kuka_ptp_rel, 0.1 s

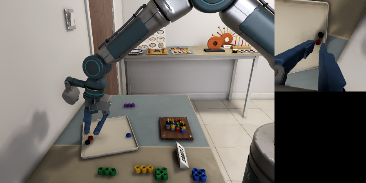R joints 2 45 83 4 38 78, 726 -18 38, 24 3 -97, 96 11 24, 19. Torso joints 72. Base. Camera 426 544 432, 19 -91 -38, -98 -19 -3

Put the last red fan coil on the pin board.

PTP_REL {A1 0.00, A2 0.62, A3 -0.42, A4 0.02, A5 -0.19, A6 -0.02}
